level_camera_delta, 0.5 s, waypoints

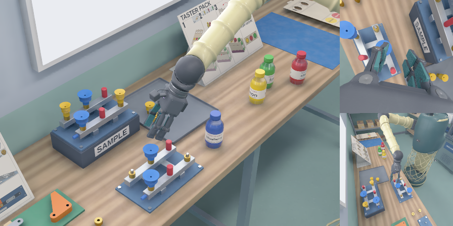R -45 1040 1260, -46 88 -9, -21 -1 98, 47. Camera 1996, 0 61 79, 100 0 0

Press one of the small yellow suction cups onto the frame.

R486543691500507499500
